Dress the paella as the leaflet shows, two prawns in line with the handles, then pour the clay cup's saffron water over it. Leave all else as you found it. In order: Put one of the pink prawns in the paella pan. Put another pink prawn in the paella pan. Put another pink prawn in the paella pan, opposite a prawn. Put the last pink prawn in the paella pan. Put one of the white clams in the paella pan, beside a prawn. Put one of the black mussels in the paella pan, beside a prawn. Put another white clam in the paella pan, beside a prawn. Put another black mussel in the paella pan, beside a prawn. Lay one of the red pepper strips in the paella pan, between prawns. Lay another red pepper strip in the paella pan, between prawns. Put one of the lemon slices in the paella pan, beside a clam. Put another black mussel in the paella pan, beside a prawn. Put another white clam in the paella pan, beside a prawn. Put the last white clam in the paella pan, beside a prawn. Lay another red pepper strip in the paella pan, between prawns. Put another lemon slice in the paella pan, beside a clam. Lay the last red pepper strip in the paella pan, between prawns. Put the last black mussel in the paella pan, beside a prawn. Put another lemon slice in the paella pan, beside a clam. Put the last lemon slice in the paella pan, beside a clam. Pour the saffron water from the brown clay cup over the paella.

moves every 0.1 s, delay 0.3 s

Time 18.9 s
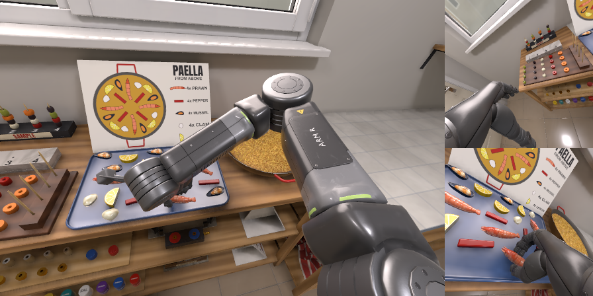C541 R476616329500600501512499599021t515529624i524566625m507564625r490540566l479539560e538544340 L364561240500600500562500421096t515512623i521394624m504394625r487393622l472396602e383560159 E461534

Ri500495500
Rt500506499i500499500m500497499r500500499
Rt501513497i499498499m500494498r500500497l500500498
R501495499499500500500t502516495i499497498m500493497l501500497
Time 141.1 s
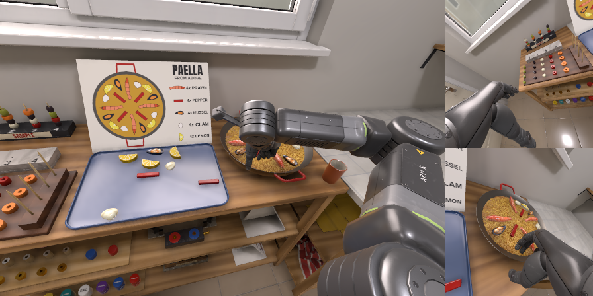C541 R527598350500600501549499587043t514518624i523575626m507575625r490541566l479539559e590551328 L364561240500600500562500421096t515512623i521394624m504394625r487393622l472396602e383561159 E461534

R429499470500480501500e430462514
R429498470499481500500e428467508
R428498470499480500500e429479503
R429500470500480501500e432492499
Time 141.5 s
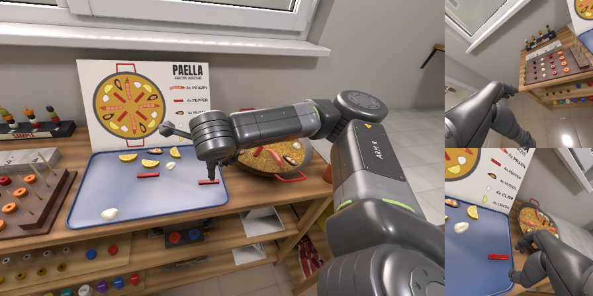C541 R499599339500600501524499597043t514518624i523575626m507575625r490541566l479539559e564542338 L364561240500600500562500421096t515512623i521394624m504394625r487393622l472396602e383561159 E461534

R429506470500480501500e434498495
R429516470500480501500e435507492
R433520473500482501500e442512490
R442520476500484501500e450514488
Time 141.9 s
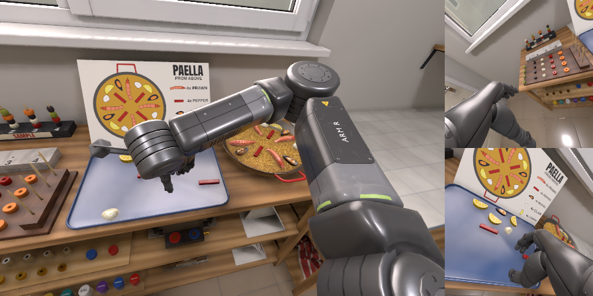C541 R471599328501600501498499600043t514518624i523575626m507575625r490541566l479539559e536536338 L364561240500600500562500421096t515512623i521394624m504394625r487393622l472396602e383561159 E461534

R456514482500488501500e465510490
R471507488500491501500e477507492
R485501494e489503496
R495499498e495502498
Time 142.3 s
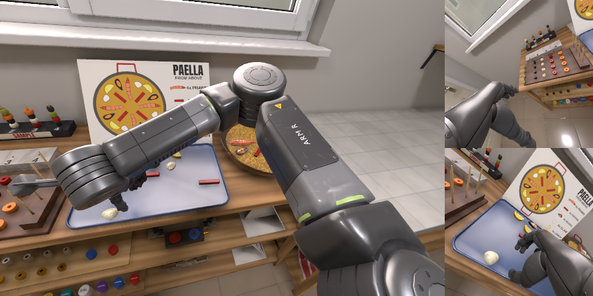C541 R446606317501600501476500597043t514518624i523575626m507575625r490541566l479539559e516540334 L364561240500600500562500421096t515512623i521394624m504394625r487393622l472396602e383561159 E461534

R500499500
hold
hold
hold
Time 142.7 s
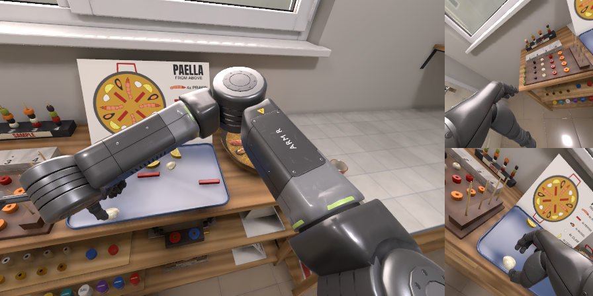C541 R440607315501600501470500595043t514518624i523575626m507575625r490541566l479539559e513541333 L364561240500600500562500421096t515512623i521394624m504394625r487393622l472396602e383561159 E461534

hold
R502499501
R503499501
hold
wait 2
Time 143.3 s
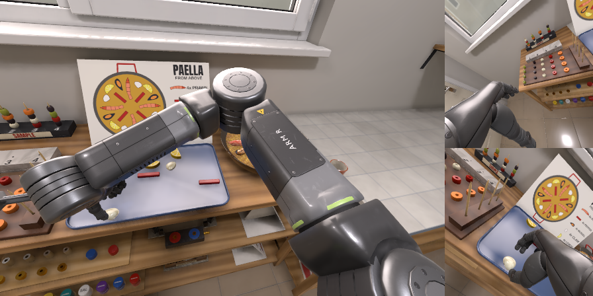C541 R440607315500600501470500595043t514518624i523575626m507575625r490541566l479539559e513541333 L364561240500600500562500421096t515512623i521394624m504394625r487393622l472396602e383561159 E461534

R501504500493498499500
R500510500487497497500
R501516501485497496500
R500517501488498496500t501503500i500497500m500498500
